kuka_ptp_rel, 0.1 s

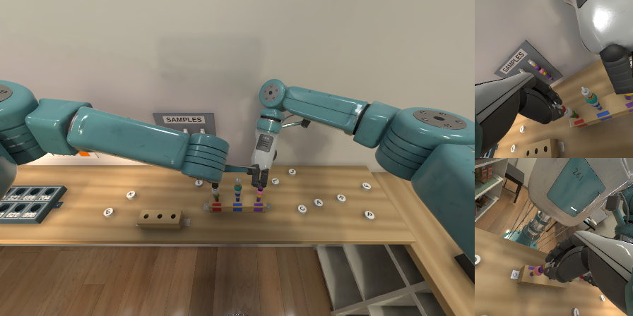R joints 90 14 -92 61 122 -97 -107, 458 -69 141, 0 -1 -100, -92 40 0, 8, tips 15 35 124, 25 57 126, 7 58 125. L joints 100 21 -105 117 54 -91 116, 451 65 140, 0 0 -100, -96 -27 0, 7, tips 15 -36 124, 24 -57 126, 6 -58 125. Torso joints 350. Base. Head 0 45. Camera 135 0 548, 71 0 -71, 0 -100 0

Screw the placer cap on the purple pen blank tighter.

R: PTP_REL {A1 -0.32, A2 4.36, A3 0.70, A4 6.01, A5 -0.42, A6 6.95, A7 10.03}
R: GRIP(0.0)
R: SET_thumb({thumb_x 1.2, thumb_y 5.5, thumb_z -2.2})
R: SET_index({index_x -0.9, index_y -1.9, index_z -0.8})
R: SET_middle({middle_x 0.4, middle_y -2.1, middle_z -0.9})
L: PTP_REL {A1 0.97, A2 3.76, A3 -1.06, A4 1.90, A5 -1.98, A6 7.83, A7 -9.47}
L: GRIP(0.0)
L: SET_index({index_x 0.0, index_y 1.9, index_z -0.6})
SET_torso({t1 -1.1})
